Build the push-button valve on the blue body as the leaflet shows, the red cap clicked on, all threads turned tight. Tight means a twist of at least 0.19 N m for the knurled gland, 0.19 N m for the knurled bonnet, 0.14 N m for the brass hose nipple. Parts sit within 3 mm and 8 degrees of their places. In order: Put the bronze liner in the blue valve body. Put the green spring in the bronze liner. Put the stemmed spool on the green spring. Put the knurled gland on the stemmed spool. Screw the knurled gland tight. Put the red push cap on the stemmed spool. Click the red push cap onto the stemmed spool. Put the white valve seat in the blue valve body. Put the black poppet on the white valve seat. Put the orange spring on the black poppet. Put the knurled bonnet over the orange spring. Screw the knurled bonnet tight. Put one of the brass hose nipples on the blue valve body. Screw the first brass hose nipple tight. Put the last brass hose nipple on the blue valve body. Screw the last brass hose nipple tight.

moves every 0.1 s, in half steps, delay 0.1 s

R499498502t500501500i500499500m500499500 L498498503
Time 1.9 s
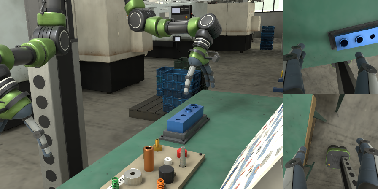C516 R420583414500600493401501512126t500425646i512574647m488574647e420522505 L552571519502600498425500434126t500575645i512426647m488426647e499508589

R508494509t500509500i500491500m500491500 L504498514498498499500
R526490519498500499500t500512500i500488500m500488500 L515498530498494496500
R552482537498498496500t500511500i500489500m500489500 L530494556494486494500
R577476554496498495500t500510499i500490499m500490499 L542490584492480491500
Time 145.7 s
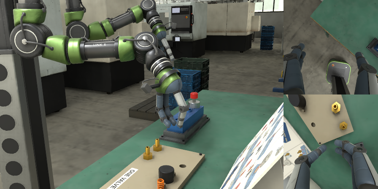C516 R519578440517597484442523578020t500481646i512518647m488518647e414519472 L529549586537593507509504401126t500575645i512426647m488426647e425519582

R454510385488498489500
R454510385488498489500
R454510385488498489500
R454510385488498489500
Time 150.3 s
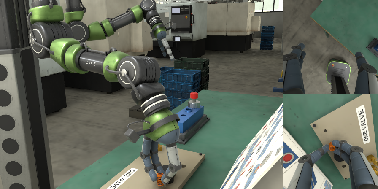C516 R508587394500600500437500578006t500489645i512512646m488512647e432519464 L529549586537593507509504401126t500575645i512426647m488426647e425519582

R521436573m500495498
R527444598i500495499
R532452612
R533464620
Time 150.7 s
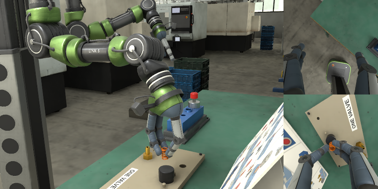C516 R512578406500600499437501578006t500489645i512512647m488512647e429519467 L529549586537593507509504401126t500575645i512426647m488426647e425519582

R535470621
R534478624
R536482623
R536484623
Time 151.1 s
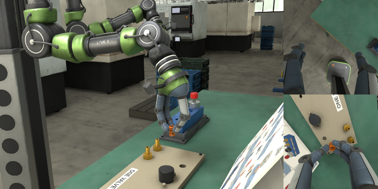C516 R519573431500600499437501578006t500489645i512512647m488512647e425519470 L529549586537593507509504401126t500575645i512426647m488426647e425519582

R536486623
R536488623
R536492623
R534496624
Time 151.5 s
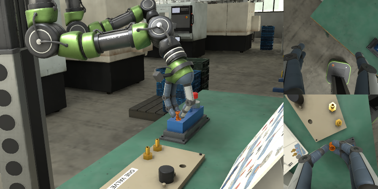C516 R526571452500600499437501578006t500489645i512512647m488512647e428519471 L529549586537593507509504401126t500575645i512426647m488426647e425519582

R534498624
R536500623
R536502623
R535506619
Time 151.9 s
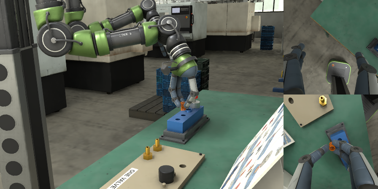C516 R532571474500600499437501578006t500489645i512512647m488512647e436518473 L529549586537593507509504401126t500575645i512426647m488426647e425519582

R532508612
R525510593
R518510572
R512512549
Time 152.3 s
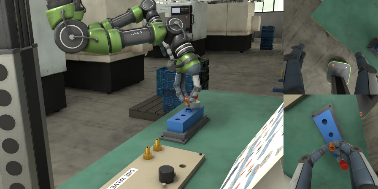C516 R538573492500600499437501578006t500489645i512512647m488512647e444517478 L529549586537593507509504401126t500575645i512426647m488426647e425519582

R507512532
R504512518
R501512508
R499510503
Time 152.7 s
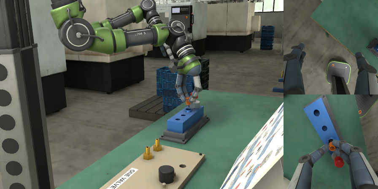C516 R539576496500600500437500578006t500489645i512512647m488512647e447516480 L529549586537593507509504401126t500575645i512426647m488426647e425519582

R498508501500502500500
R497504499
hold
hold
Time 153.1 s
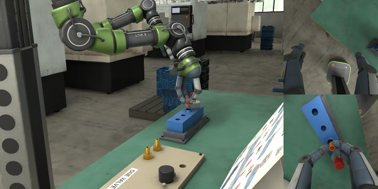C516 R539577496500600500438500578006t500489645i512512647m488512647e447516480 L529549586537593507509504401126t500575645i512426647m488426647e425519582

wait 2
R499500498
R501504497499500498500i500494497
R501506497497500497500
R501508497
R499510498497500497500
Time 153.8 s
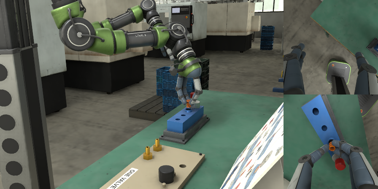C516 R539578496501600498438502578006t500489645i512511646m488512647e447516480 L529549586537593507509504401126t500575645i512426647m488426647e425519582

R499510498
R499512498
R499510498
R497510499
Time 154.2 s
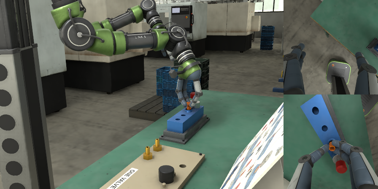C516 R540580496502600498438503578006t500489645i512511646m488512647e447516480 L529549586537593507509504401126t500575645i512426647m488426647e425519582

R497510499
R497508499
R497506499
hold
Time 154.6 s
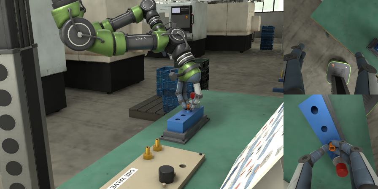C516 R539582496502600498438503578006t500489645i512511646m488512647e447516480 L529549586537593507509504401126t500575645i512426647m488426647e425519582

hold
Rt500503499i500498499m500497499
Rt500501500i500499500m500500501
Rt500499500i500501500m500502500
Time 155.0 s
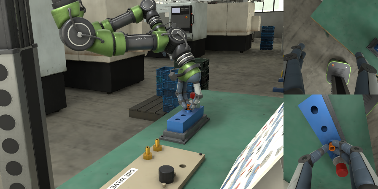C516 R539582496502600498438503578007t500488646i512511646m488512647e447516480 L529549586537593507509504401126t500575645i512426647m488426647e425519582

Rt500497500i500503500m500503500
Rt500496500i500504500m500505500
Ri500504500
Ri500504500m500505501
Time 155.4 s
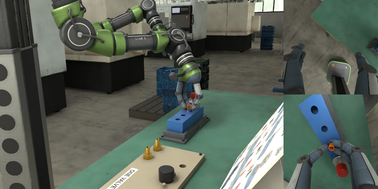C516 R539582496502600498438503578012t500485646i512514646m488514646e447516480 L529549586537593507509504401126t500575645i512426647m488426647e425519582

Rm500505501
Rm500505501
Ri500499500
R497492499m500504501
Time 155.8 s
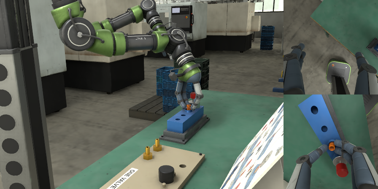C516 R539582496502600498438503578017t500483646i512517646m488517647e447516480 L529549586537593507509504401126t500575645i512426647m488426647e425519582

R497478499t500499499m500502500
R499464498503500501500m500499499
R499454498505500502500i500500501m500498500
R499460498505500502500t500499500i500501500m500498500
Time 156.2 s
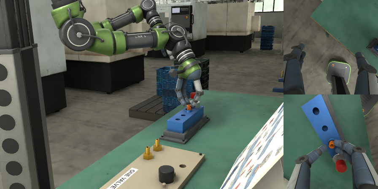C516 R540577496501600499438502578017t500483645i512516646m488518646e447516480 L529549586537593507509504401126t500575645i512426647m488426647e425519582

R497474499i500501500
hold
hold
hold
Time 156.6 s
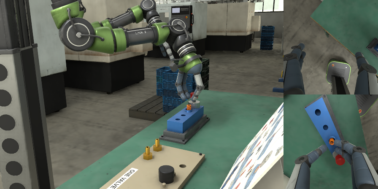C516 R539574495500600500438500578018t500482645i512516646m488517647e447516479 L529549586537593507509504401126t500575645i512426647m488426647e425519582

R492500484499500498500t500495500i500505500m500504500
R485502463497500497500t500487500i500513500m500513500
R473506433496500493500i500513500
R465508410492500490500
R457510394492500488500
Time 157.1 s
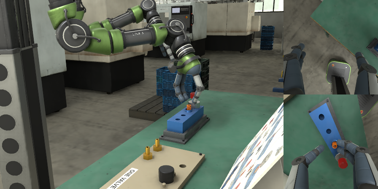C516 R537574488503600498438503578039t500471645i512527646m488528647e440518476 L529549586537593507509504401126t500575645i512426647m488426647e425519582

R455508387490500489500
R453510383489500487500
R456510384489500487500
R456510384489500487500
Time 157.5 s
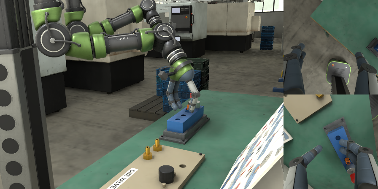C516 R530576468510599493439512578044t500469645i512530646m488530647e426519471 L529549586537593507509504401126t500575645i512426647m488426647e425519582

R456508384489500487500
R454510385489500487500
R454510385489500487500
R454510385489500487500
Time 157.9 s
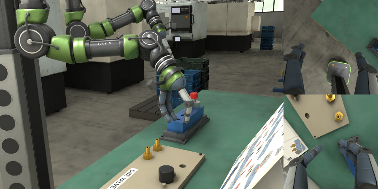C516 R522578448518598487440521577044t500469645i512530646m488530647e415519471 L529549586537593507509504401126t500575645i512426647m488426647e425519582

R454510385489500487500
R454510385489500487500
R457510386489500487500
R458510390489500487500
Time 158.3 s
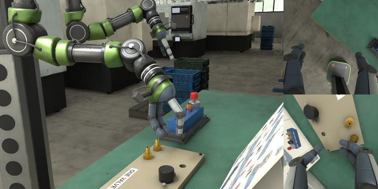C516 R515580427525595482441530575044t500469645i512530646m488530647e409518476 L529549586537593507509504401126t500575645i512426647m488426647e426519582

R461508397490500489500
R467506416490500491500
R475504439494500494500
R485502467
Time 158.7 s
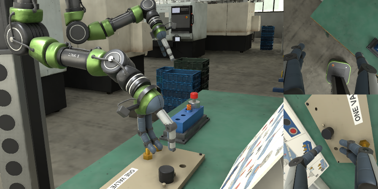C516 R509581410531592477443538573044t500469645i512530646m488530647e409518480 L529549586537593507509504401126t500575645i512426647m488426647e426519582

hold
R497498497
hold
hold
R501502497503502503500
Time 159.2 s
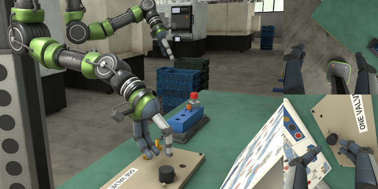C516 R508582407532592476444539573044t500469645i512530646m488530647e410518480 L529549586537593507509504401126t500575645i512426647m488426647e426519582

R505504496507502508500
R511508490512500517500
R514510487517500524500
R516514486522500528500
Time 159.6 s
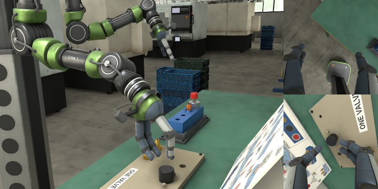C516 R509583406524595481441530575044t500469645i512530646m488530647e415519477 L529549586537593507509504401126t500575645i512426647m488426647e426519582

R516516486523500530500
R513516489523500530500
R508516493520500527500
R503516497515500520500
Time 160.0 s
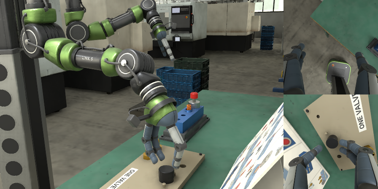C516 R512586404507600495438508578044t500469645i512530646m488530647e426519469 L529549586537593507509504401126t500575645i512426647m488426647e425519582

R499516498511500513500
R499518498
R498520501
R498518501
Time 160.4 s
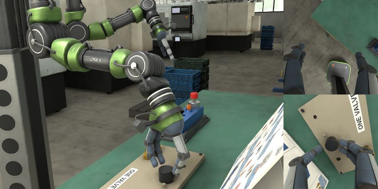C516 R512589404501600500438501578044t500469645i512530646m488530647e430519466 L529549586537593507509504401126t500575645i512426647m488426647e425519582

R498514501
R498508501
R498506501
hold
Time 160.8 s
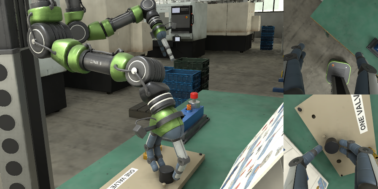C516 R512592404501600500438501578044t500469645i512530646m488530647e431519466 L529549586537593507509504401126t500575645i512426647m488426647e425519582

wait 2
Rt500504500i500496500m500496500
Rt500505500m500495500
Ri500495500m500495500
Rt500505500i500496500m500495500
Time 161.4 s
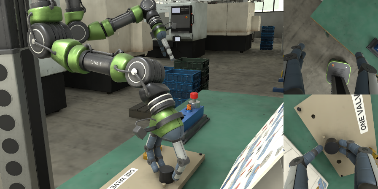C516 R512592404501600500438501578037t500473645i512527646m488527647e431519466 L529549586537593507509504401126t500575645i512426647m488426647e425519582

Rt500504500i500496500m500495500
Rt500504500i500496500m500495500
Rt500500501i500501500m500499500
Rt500504499i500498500m500497499
Rt500509497i500495499m500494498
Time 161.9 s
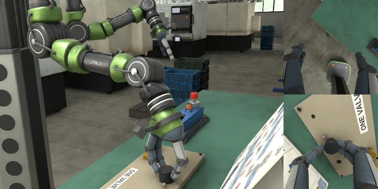C516 R512592404501600500438501578032t500475646i512525647m488524647e431519466 L529549586537593507509504401126t500575645i512426647m488426647e425519582

Rt500512496i500492498m500491497
R498496501
R498486501i500491498m500490498
R499472503
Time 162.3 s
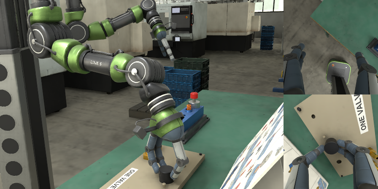C516 R512592404501600500438501578029t500477645i512524646m488523647e431519466 L529549586537593507509504401126t500575645i512426647m488426647e425519582

R500454506500494500500
R503442516500488500500m500491497
R509430539500480500500
R518424566500472500500
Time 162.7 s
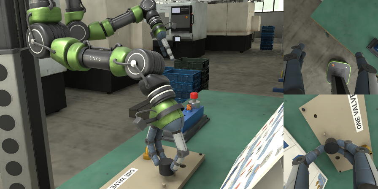C516 R512585405501600500435501576029t500477645i512523647m488523647e429519467 L529549586537593507509504401126t500575645i512426647m488426647e425519582

R525428593500468500500
R531438610500466500500
R532452618501466502500
R533462622502464499500
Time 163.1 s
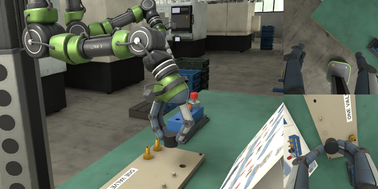C516 R517573421501600499421501562029t500477645i512523647m488523647e424519470 L529549586537593507509504401126t500575645i512426647m488426647e425519582

R534470624502464499500
R535476626502464499500
R535480626502466499500
R535484626502466499500
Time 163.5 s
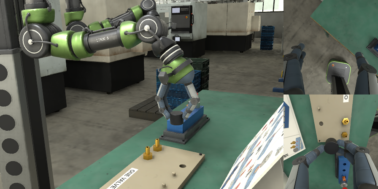C516 R523568443500600499410501543029t500477645i512523647m488523647e423519471 L529549586537593507509504401126t500575645i512426647m488426647e425519582

R535488627502466499500
R535492627502464499500
R537496627502464499500
R536498625502466499500
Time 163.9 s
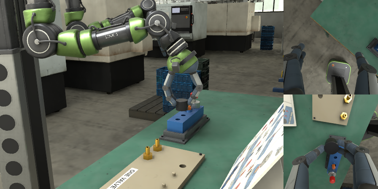C516 R529566462501600499403501526029t500477645i512523647m488523647e425519471 L529549586537593507509504401126t500575645i512426647m488426647e425519582

R535502621502466499500
R531506616503468501500
R526510599502472499500
R520510578502478499500
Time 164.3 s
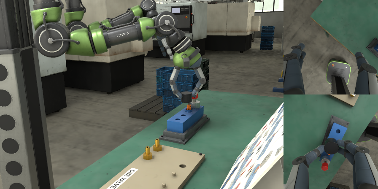C516 R536567486500600500400500503029t500477645i512523647m488523647e434519473 L529549586537593507509504401126t500575645i512426647m488426647e425519582

R514512552502486499500
R509510533502490499500
R504512518500494500500
R501512508500496500500
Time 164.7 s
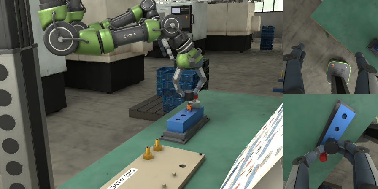C516 R539570496500600500400500494029t500477645i512523647m488523647e437518474 L529549586537593507509504401126t500575645i512426647m488426647e425519582

R499510503
R498506501
hold
hold
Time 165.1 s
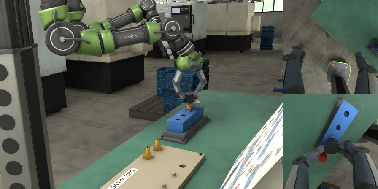C516 R539571497500600500400500493029t500477645i512523647m488523647e437518474 L529549586537593507509504401126t500575645i512426647m488426647e425519582

hold
R497500499
R497504499
R499508498499500503500
R500510500
